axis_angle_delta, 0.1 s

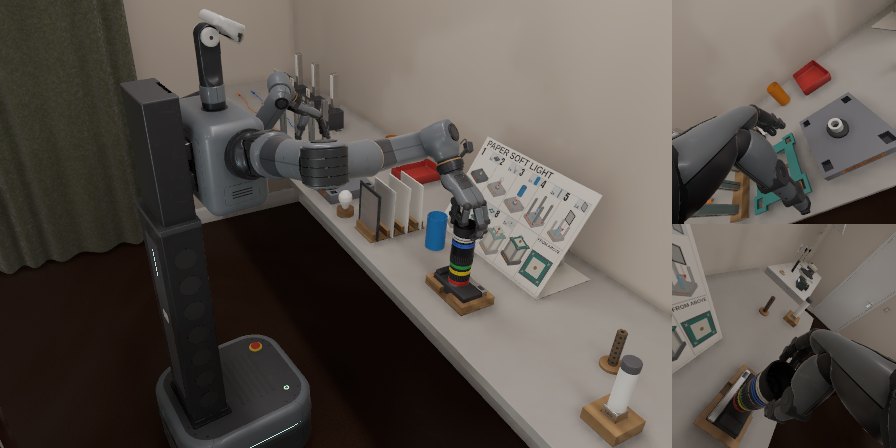R 437 -551 205, -1 1 -100, -4 -100 -1, 63, tips 16 5 123, 27 86 125, 6 85 124, -13 41 62. L 458 207 169, 0 0 -100, -100 0 0, 96, tips 17 13 122, 29 -106 123, 6 -107 125, -18 -107 121. Base. Camera -453 -1362 902, 47 72 -51, 84 -54 0

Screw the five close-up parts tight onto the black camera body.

right position: 0.0 -0.1 0.1; rotation: -0.01 -0.02 1.00 27.0; gripper: 6.3; thumb: 0.1 0.1 0.0; index: 0.0 0.0 0.0; middle: 0.0 0.1 0.0; ring: 0.0 0.0 0.3
left position: 0.0 0.0 0.0
base: 0.0 0.0 0.0
